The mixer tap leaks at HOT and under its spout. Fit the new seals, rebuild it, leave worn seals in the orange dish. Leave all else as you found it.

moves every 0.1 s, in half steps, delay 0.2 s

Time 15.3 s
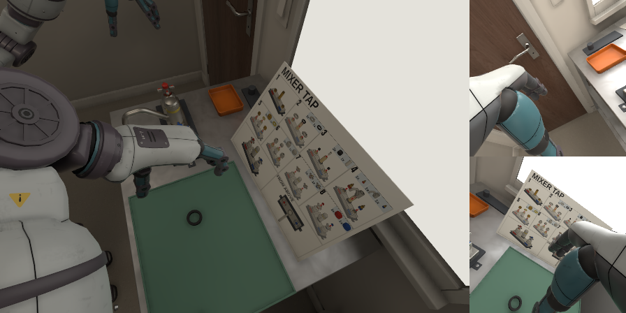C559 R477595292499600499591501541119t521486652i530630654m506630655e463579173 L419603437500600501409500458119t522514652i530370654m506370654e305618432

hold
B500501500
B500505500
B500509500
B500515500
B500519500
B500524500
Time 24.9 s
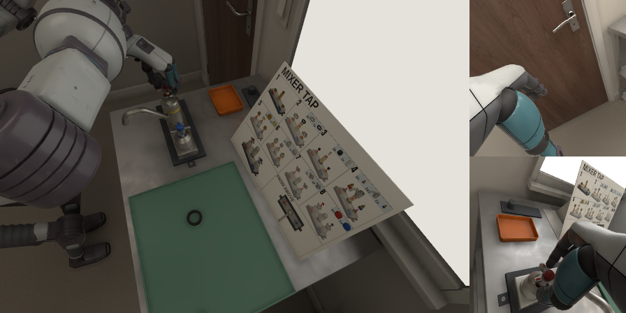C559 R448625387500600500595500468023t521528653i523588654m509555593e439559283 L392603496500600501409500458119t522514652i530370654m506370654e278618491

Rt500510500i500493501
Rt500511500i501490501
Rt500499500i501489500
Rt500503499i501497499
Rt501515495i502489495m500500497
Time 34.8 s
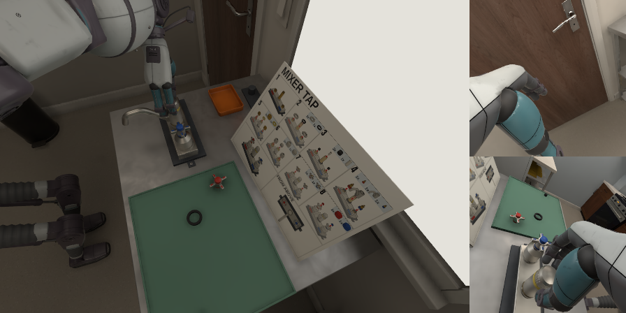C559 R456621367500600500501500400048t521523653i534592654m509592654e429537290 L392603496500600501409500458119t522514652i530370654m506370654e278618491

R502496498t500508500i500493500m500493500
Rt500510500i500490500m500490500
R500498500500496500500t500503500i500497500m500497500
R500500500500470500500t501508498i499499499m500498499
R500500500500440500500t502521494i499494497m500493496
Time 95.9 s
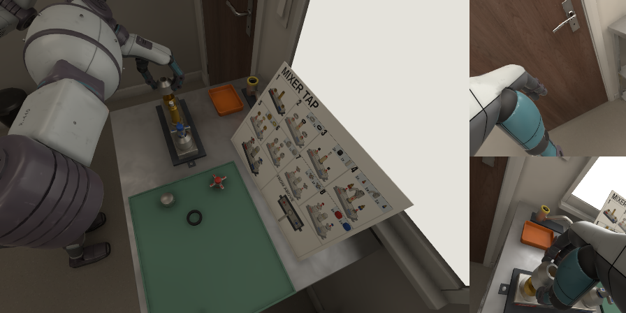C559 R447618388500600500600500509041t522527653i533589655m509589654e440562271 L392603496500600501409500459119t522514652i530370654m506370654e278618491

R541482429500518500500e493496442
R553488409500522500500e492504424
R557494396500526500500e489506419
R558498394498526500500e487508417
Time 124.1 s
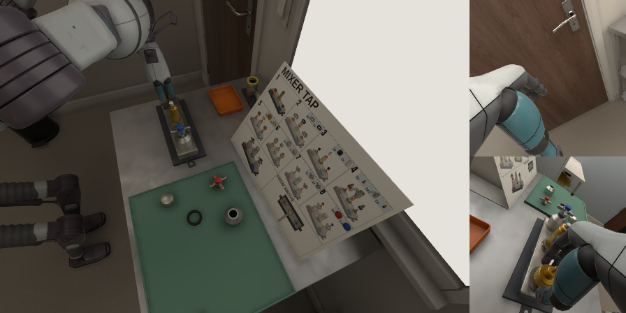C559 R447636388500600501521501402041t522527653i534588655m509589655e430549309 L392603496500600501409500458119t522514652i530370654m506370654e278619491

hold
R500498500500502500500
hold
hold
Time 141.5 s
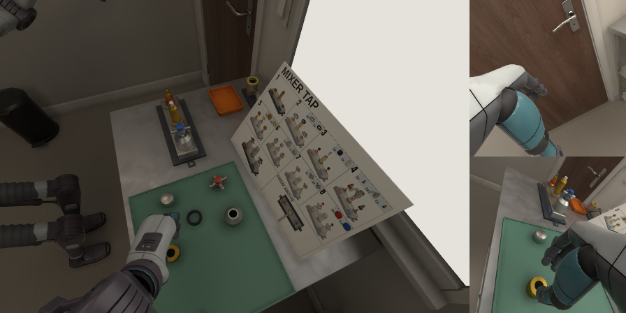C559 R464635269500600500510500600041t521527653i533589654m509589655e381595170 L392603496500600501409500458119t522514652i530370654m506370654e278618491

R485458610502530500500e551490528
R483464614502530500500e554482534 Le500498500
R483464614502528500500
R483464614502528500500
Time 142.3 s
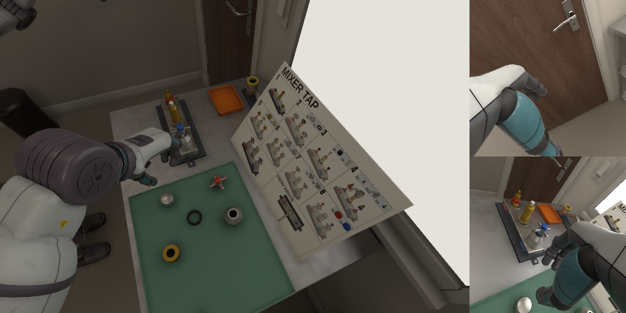C559 R458617315499600499551501586042t521527653i533589654m509590655e406588188 L392603496500600501409500458119t522514652i530370654m506370654e278618491

R484476616502528498500e573460590
R482484618500528500500e574462598
R482490618500530500500
R482494618500530498500
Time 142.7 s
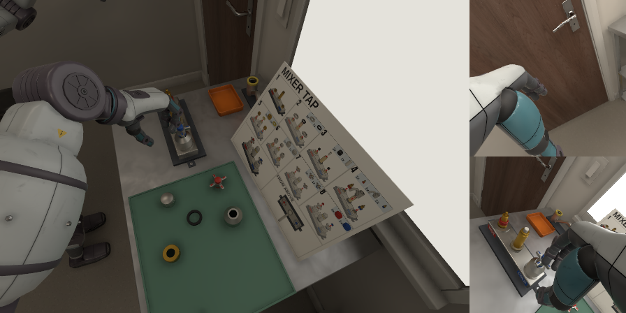C559 R455613335499600500565501576042t521527653i533589654m509590655e418582201 L392603496500600501409500458119t522514652i530370654m506370654e278618491

R482500618500530498500e562466622
R484500618500528500500e553460629
R484500618500528500500e545462635
R484508616500530498500e539472636
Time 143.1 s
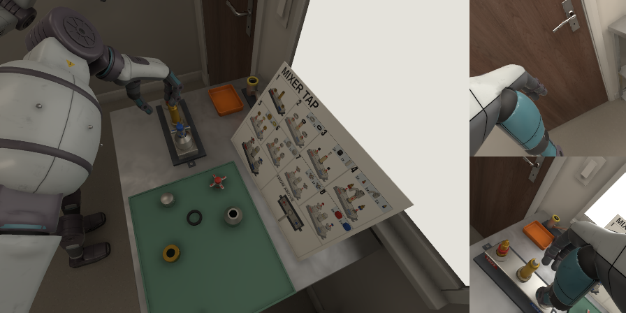C559 R451611359499600500580501560042t521527653i533589654m509590655e431575225 L392603496500600501409500458119t522514652i530370654m506370654e278618491

R483520610502530498500e531482635
R488542589502524498500e521494610
R492560564500518498500
R497576531
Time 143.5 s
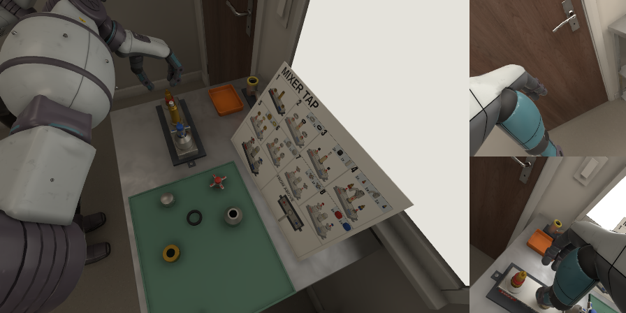C559 R448615384499600500591500542042t521527653i533589654m509590655e440568258 L392603496500600501409500458119t522514652i530370654m506370654e278618491

R500576510
R500562500502500500500
R500540498e503520495
R500520500e500504500
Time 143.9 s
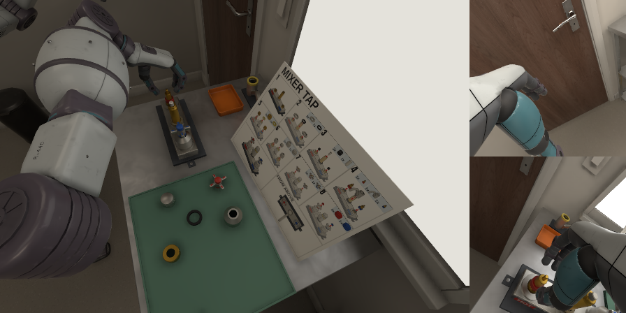C559 R447629388500600500593500538042t521527653i533589654m509590655e443575263 L392603496500600501409500459119t522514652i530370654m506370654e278619491

hold
R498500500
hold
hold
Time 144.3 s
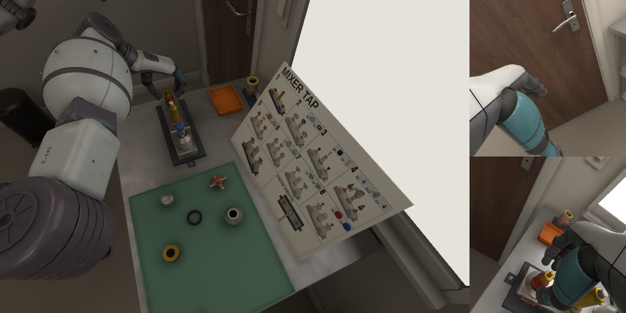C559 R447632388500600500593500538042t521527653i533589654m509590655e443576263 L392603496500600501409500458119t522514652i530370654m506370654e278618491

hold
hold
R502500500
hold
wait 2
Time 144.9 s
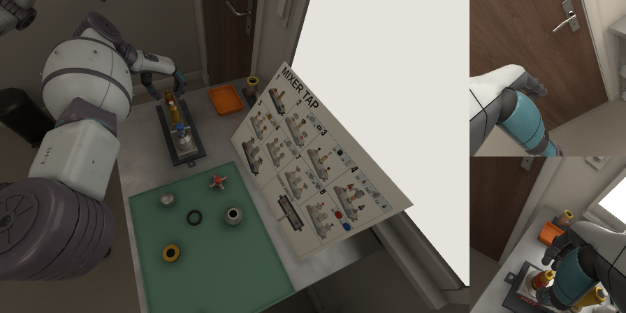C559 R447632388500600500593500538042t521527653i533589654m509590655e443576263 L392603496500600501409500458119t522514652i530370654m506370654e278618491

Rt500504500i500497500m500496500
Rt500505500i500495500m500495500
Rt500505500m500495500
Rt500504500i500495500m500495500
Rt500504500i500495500m500495500
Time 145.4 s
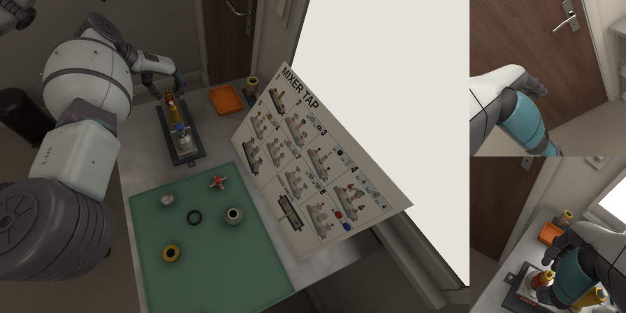C559 R447632388500600500593500538036t521530653i533586654m509587655e443576263 L392603496500600501409500458119t522514652i530370654m506370654e278618491

Rt500504500i500495500m501495500
Rt500504500i500495500m501495500
Rt500504500i500495500m500495500
Rt500504500i500495500m500495500
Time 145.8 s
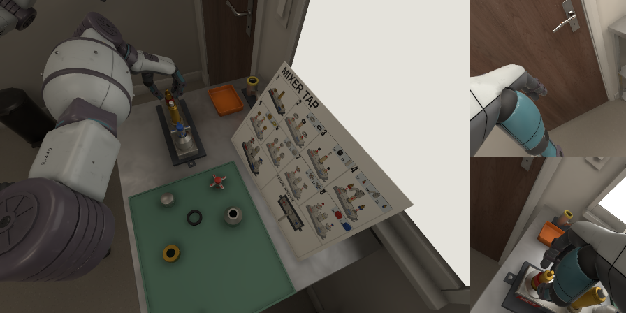C559 R447632388500600500593500538025t522535653i533580655m509580655e443576263 L392603496500600501409500458119t522514652i530370654m506370654e278618491

Rt500504500i500495500m500495500
Rt500504500i500495500m500495500
Rt499500500i500498500m500499500
Rt500504499i500499499m500498499
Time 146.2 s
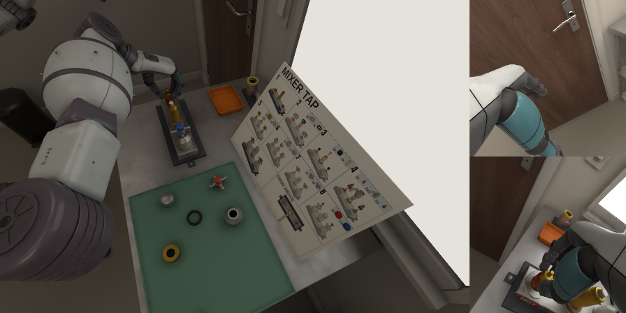C559 R447632388500600500593500538014t522539653i534574655m509574655e443576263 L392603496500600501409500458119t522514652i530370654m506370654e278618491

R500500500t501509497i499497498m499497497
Rt501512496i499496498m499495497
Ri499495499
R500490500i499494499m500496499
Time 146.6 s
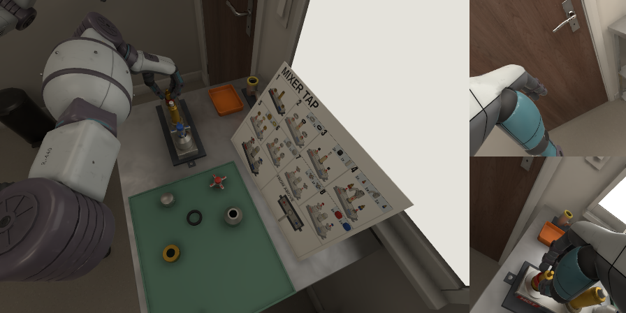C559 R447632388500600500593500538012t522541653i534573654m509572654e443576263 L392603496500600501409500458119t522514652i530370654m506370654e278618491

R498474498t501509498i499493498
R497450494
R500426490e491460491
R510412472
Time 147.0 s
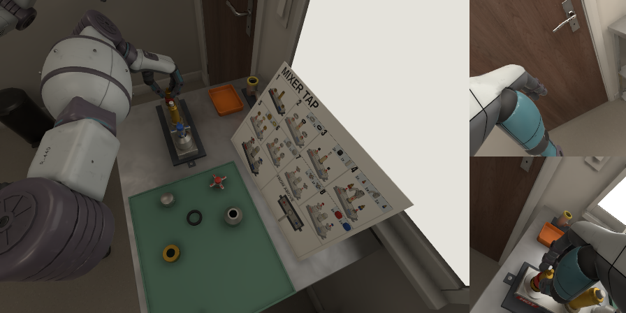C559 R447629388500600500593500538010t521542652i534573655m509572654e442574263 L392603496500600501409500458119t522514652i530370654m506370654e278618491

R520412448
R528432423
R535454403e477494402
R540478393e473508393
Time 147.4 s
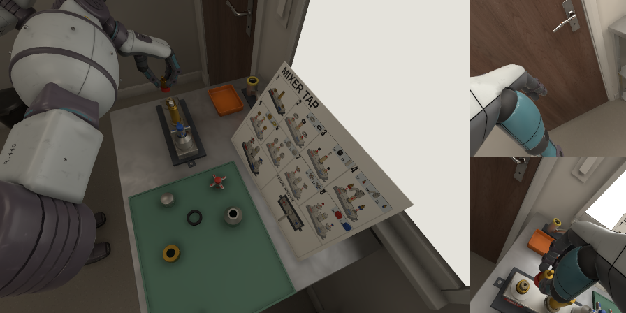C559 R450612381500600500593500538010t521542653i534572654m509572654e439568253 L392603496500600501409500458119t522514652i530370654m506370654e278618491

R543490388e469518392
R543500388e465524394
R541504388e459524393
R541506388e456528398
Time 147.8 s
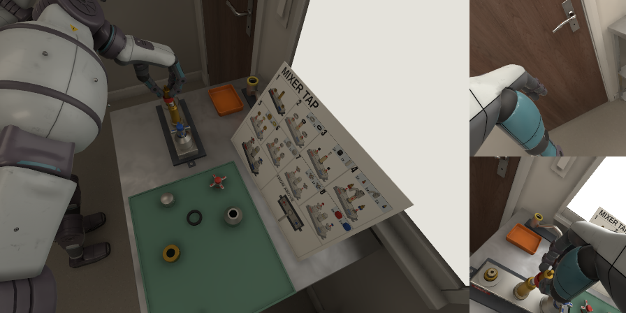C559 R458608359500600500593500538010t521542653i534572654m509572654e433571231 L392603496500600501409500459119t522514652i530370654m506370654e278618491

R542512390e452530402
R543518390498500500500e449530407
R542524390e448536413
R542530392e447538419
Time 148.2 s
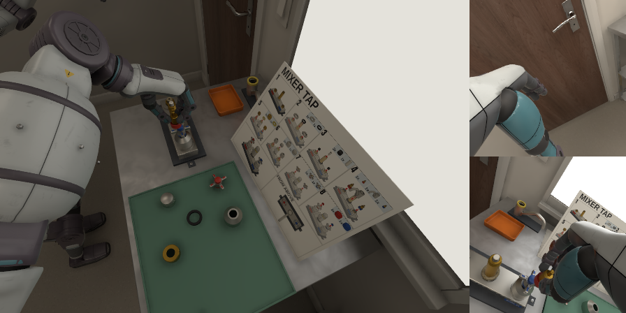C559 R466610337500600500593500538010t521542653i534572654m509572654e424576211 L392603496500600501409500458119t522514652i530370654m506370654e278619491

R540536395e444534424
R540540393e440536424
R540538393e439532431
R540538395e437526437
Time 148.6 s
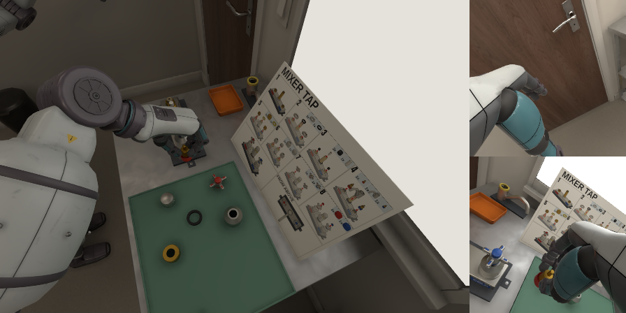C559 R473615317500600500593501538010t521542653i534572654m509572654e415582198 L392603496500600501409500459119t522514652i530370654m506370654e278618491

R540540395
R540538395
R540540395
R538540397
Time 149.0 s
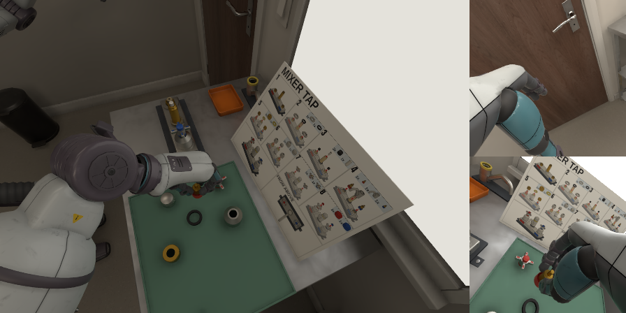C559 R483624293499600500593501538010t521542653i534572654m509572654e400589183 L392603496500600501409500459119t522514652i530370654m506370654e278618491

R537544401
R532552418
R522564444
R511564470500500498500
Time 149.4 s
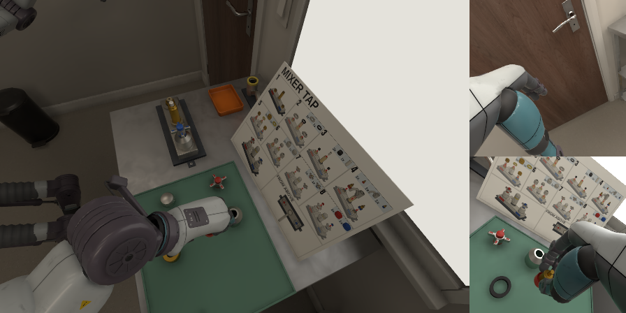C559 R489631275499600500592501538010t521542653i534572654m509572654e392593177 L392603496500600501409500459119t522514652i530370654m506370654e278618491

R504550489
R502528498
hold
hold
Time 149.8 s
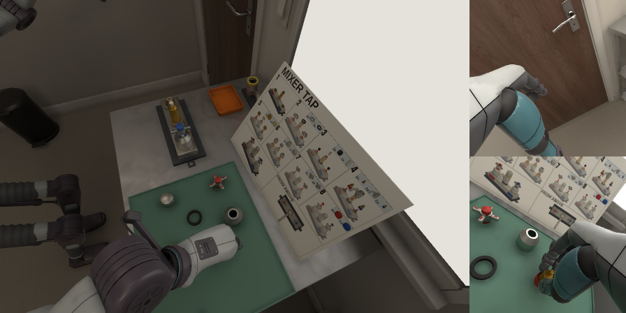C559 R493643267500600500592500538010t521542653i534572654m509572654e388595174 L392603496500600501409500458119t522514652i530370654m506370654e278618491

hold
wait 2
Rt501505499i499497499m500499500
R500500500t500499500i500499500m500499500
R500498500i500501500m500501500
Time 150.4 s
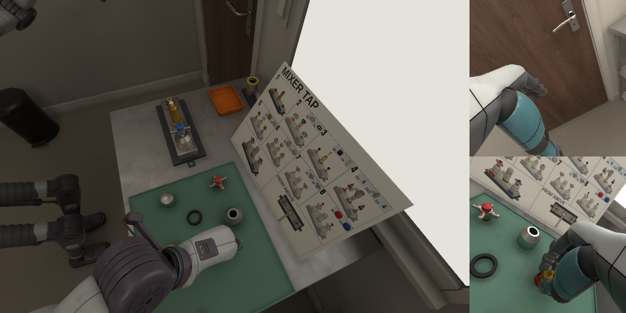C559 R493644267500600500593500538010t521542653i534572654m509571654e388595174 L392603496500600501409500458119t522514652i530370654m506370654e278618491

R500496500i500501500
R500484500t500500499i500501500m500502500
R498468500t500499500i500501500
R499440504t500495500i500506500m500506500
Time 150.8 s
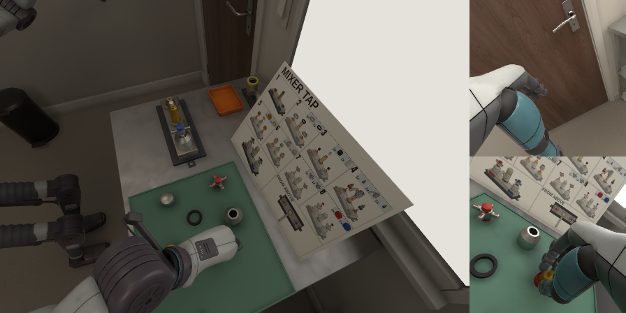C559 R493644267500600500593500538013t521540653i534574655m509573654e388595174 L392603496500600501409500458119t522514652i530370654m506370654e278618491

R496418511t500491501i500510500m500510500
R489418532500506500500t500489500i500512500m500512500
R478434556500510502500t500489500i500511500m500512500e534480523 Le500500500
R471454584500514502500t500489500i500511500m500511500e545476531
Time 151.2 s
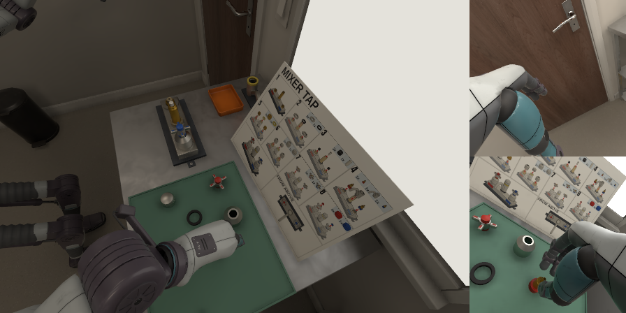C559 R492633268500600500593500538023t521535653i534579655m509579654e389594175 L392603496500600501409500458119t522514652i530370654m506370654e278618491

R465466601500518500500t500493500e555476540
R460478609498520500500e563476551
R460478609498518500500
R460476609500518500500t501500500
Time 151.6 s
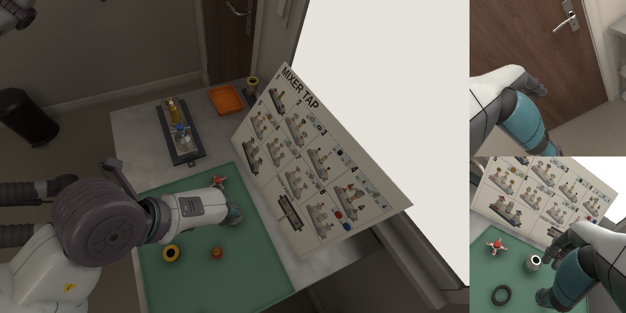C559 R486622285500600501596500527051t521522653i534594655m509593654e400589183 L392603496500600501409500458119t522514652i530370654m506370654e278618491

R460476609500518500500
R458478610500518502500e572464582
R459478610500518502500e571460590
R460478609500518500500e568458599
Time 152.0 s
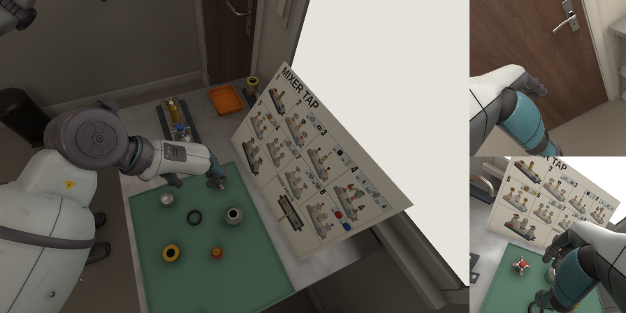C559 R478618307500600500599500514052t521522653i534594655m509594654e415583198 L392603496500600501409500458119t522514652i530370654m506370654e278618491

R460482609498518500500e567462605
R460486609498518500500e562462610
R459488612500518500500
R458494610500520500500
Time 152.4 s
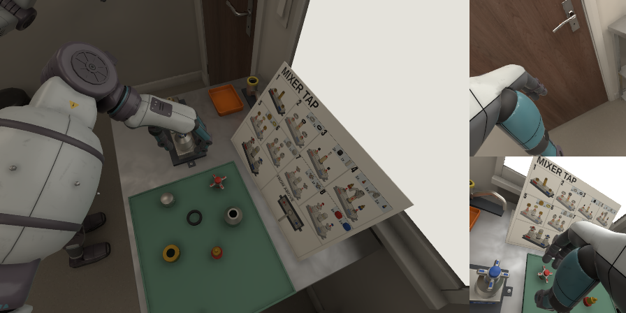C559 R470614326500600500600500502052t522522653i534594655m509594654e425577212 L392603496499600501409500458119t522514652i530370654m506370654e278619491

R458494610500518500500e546472624
R460498607500518500500e538472624
R465504599500516500500e525462618
R472522577500514500500e512460591
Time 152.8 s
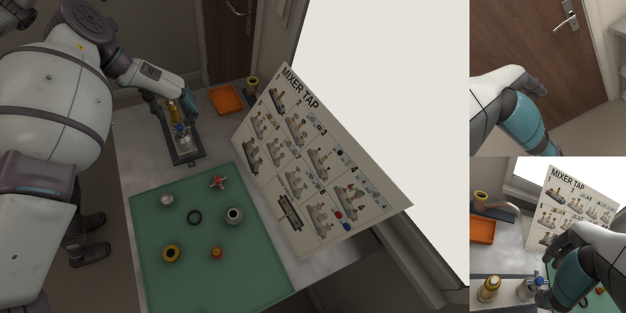C559 R461612352500600500599500487052t522522653i534594655m509594654e437569243 L392603496499600501409500458119t522514652i530370654m506370654e278618491

R480540554500508500500e508480562
R490572528500504500500e511518533
R498596510e513540516
R502602500e511544504
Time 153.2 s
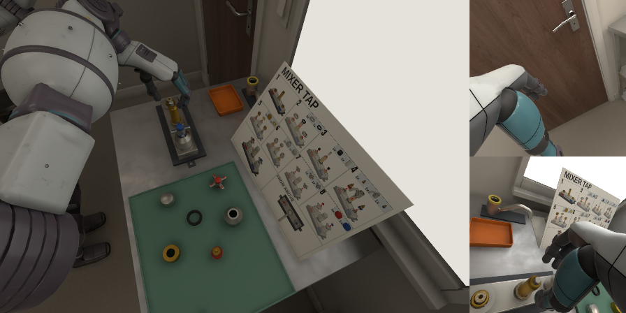C559 R456617366500600500598500479052t522522653i534594655m509594654e440566257 L392603496500600501409500458119t522514652i530370654m506370654e278618491

R500588500
R498562500
R498540500
R500516500
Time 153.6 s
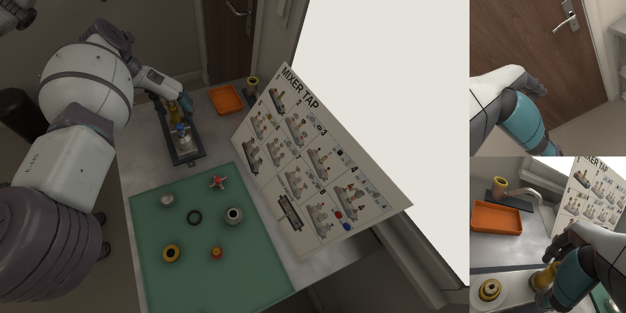C559 R456635367500600500598500479052t522522653i534594655m509594654e441573258 L392603496500600501409500459119t522514652i530370654m506370654e278618491

hold
hold
R500500500t500502500i500498500m500499500
Rt500505500i500495500m500495500
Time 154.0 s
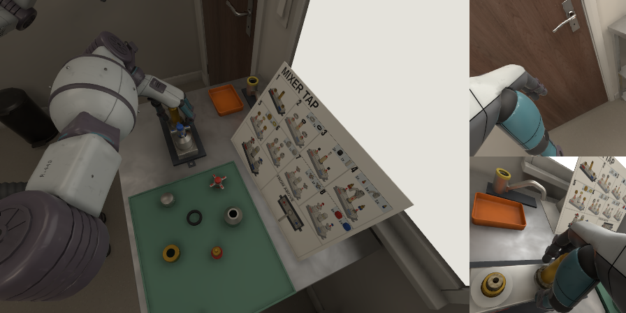C559 R456640367500600500598500479051t522522653i534594655m509594654e442576258 L392603496500600501409500458119t522514652i530370654m506370654e278618491

Rt500508500i500491500m500492500
Rt500510500i500490500m500490500
Rt499500500i500499500m501500500
Rt500503499i499499499m500499499
Rt501508498i499497499m500497499
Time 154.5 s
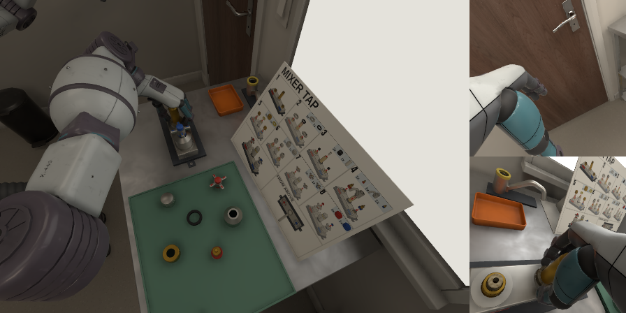C559 R456640367500600500598500479036t522529653i534585655m509586655e442576258 L392603496500600501409500458119t522514652i530370654m506370654e278618491

Rt501512498i499494499m500494499
R500498500
R500486500i499494499
R500468500m499494498
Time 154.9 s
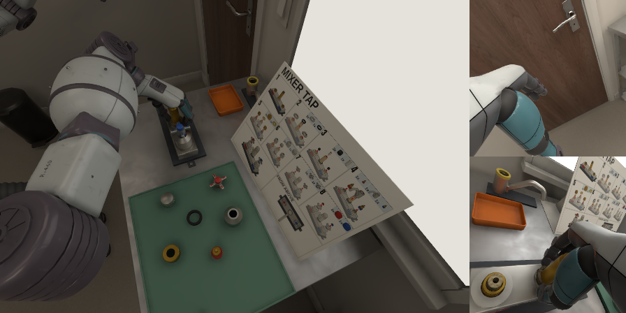C559 R456640367500600500598500479034t522531653i533585654m509586654e442576258 L392603496500600501409500458119t522514652i530370654m506370654e278618491

R500442500e493468497
R500422500t500510498e491458495
R500408500e490456500
R500410500e490460502
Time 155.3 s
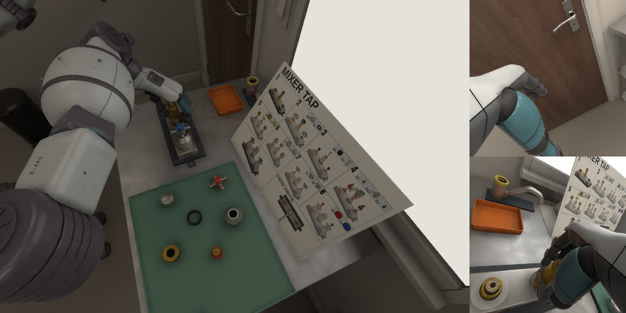C559 R456632367500600500598500479034t522531653i533585654m508585654e442573258 L392603496500600501409500459119t522514652i530370654m506370654e278618491

R503418504e490462504
R509428509e491464509
R524452523e496474525
R538476539e502488536
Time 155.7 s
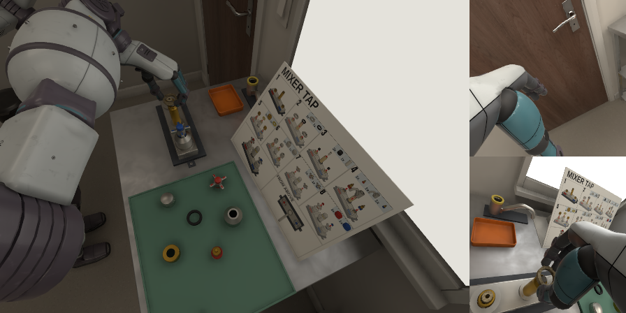C559 R456614367500600500598500479034t521531653i533585654m508585654e439564258 L392603496500600501409500458119t522514652i530370654m506370654e278618491

R555510556e508506551
R569532566e511518559
R572552570e512526565
R569560566e512534563
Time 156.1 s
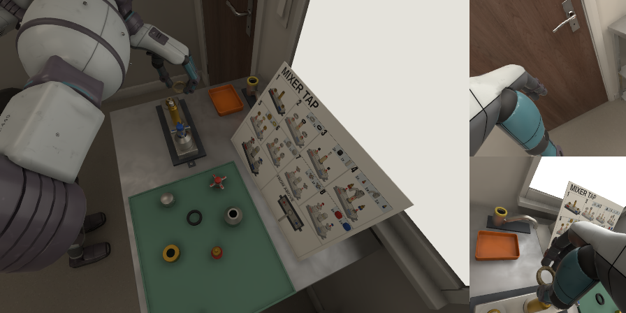C559 R467612377499600500598501479034t521531653i533585654m508585654e440563268 L392603496500600501409500458119t522514652i530370654m506370654e278618491

R565568565e510536563
R565568563502502498500e508538562
R565570563e506540566
R562568561e504542562
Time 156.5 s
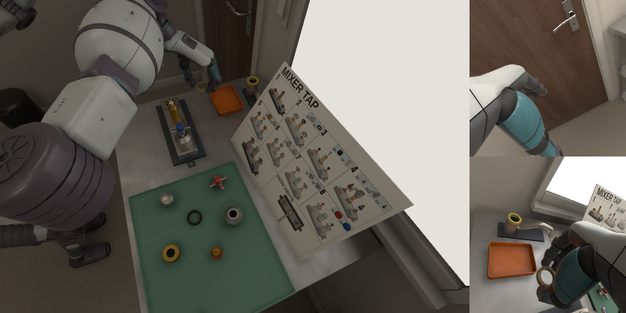C559 R478623389499600499598501479034t521531653i533585654m508585654e442568278 L392603496500600501409500458119t522514652i530370654m506370654e278618491

R555560556e501534559 Le498496500
R548552545e499532547
R534532533e497518535 Le494494499
R519526519
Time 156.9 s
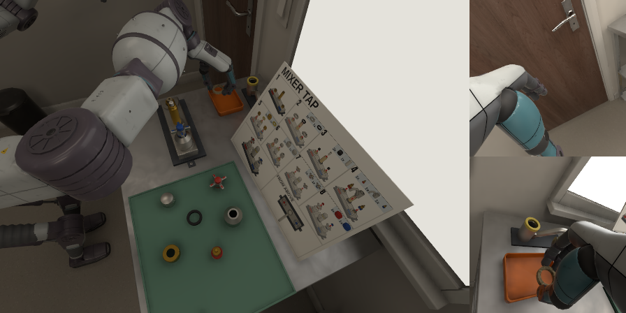C559 R492637402499600499598501478034t521531653i533585654m508585654e442576295 L392603496500600501409500458119t522514652i530370654m506370654e278618491

R510508511
hold
hold
hold
